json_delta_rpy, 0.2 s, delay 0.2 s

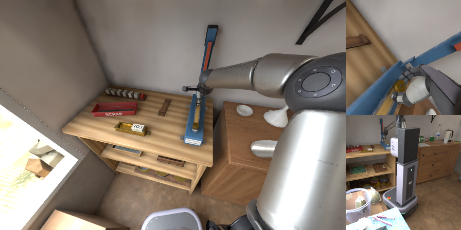R 589 -205 896, -2 0 -100, 95 -32 -2, 33, tips 13 16 104, 20 62 105, 5 62 105, -8 34 55. Base. Head -7 46. Camera 131 -10 1282, 69 -8 -72, -12 -99 0

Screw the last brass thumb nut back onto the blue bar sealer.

{"arm": {"position": {"x": 0.0, "y": -1.0, "z": 0.2}, "rotation": {"roll": 0.1, "pitch": -0.1, "yaw": 21.8}, "grip": 0.42}}
